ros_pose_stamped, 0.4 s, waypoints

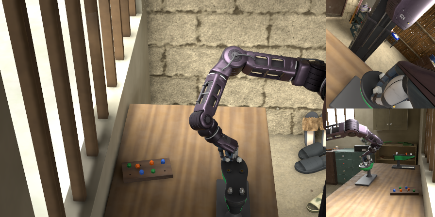R 447 -191 165, -1 0 -100, -78 63 1, 7, tips 12 25 105, 13 53 106, 6 36 62, -8 34 55, -18 33 50. Base. Camera 1427 904 1451, -44 -68 -59, -83 56 -3
pose: {position: {x: 0.4471, y: -0.1911, z: 0.1652}, orientation: {x: 0.430, y: -0.903, z: -0.004, w: 0.002}}
gripper: {position: 0.0070}
thumb: {thumb_x: 0.0124, thumb_y: 0.0248, thumb_z: 0.1054}
index: {index_x: 0.0129, index_y: 0.0527, index_z: 0.1056}
middle: {middle_x: 0.0055, middle_y: 0.0362, middle_z: 0.0624}
ring: {ring_x: -0.0079, ring_y: 0.0340, ring_z: 0.0553}
little: {little_x: -0.0177, little_y: 0.0329, little_z: 0.0500}
base: {forward: 0.0000, left: 0.0000, turn_left: 0.000}

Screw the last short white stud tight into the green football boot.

pose: {position: {x: 0.4481, y: -0.1913, z: 0.1669}, orientation: {x: 0.507, y: -0.862, z: -0.001, w: 0.002}}
gripper: {position: 0.0000}
thumb: {thumb_x: 0.0135, thumb_y: 0.0410, thumb_z: 0.0999}
index: {index_x: 0.0148, index_y: 0.0393, index_z: 0.1013}
middle: {middle_x: 0.0055, middle_y: 0.0362, middle_z: 0.0604}
ring: {ring_x: -0.0079, ring_y: 0.0340, ring_z: 0.0533}
little: {little_x: -0.0177, little_y: 0.0329, little_z: 0.0480}
base: {forward: 0.0000, left: 0.0001, turn_left: 0.000}
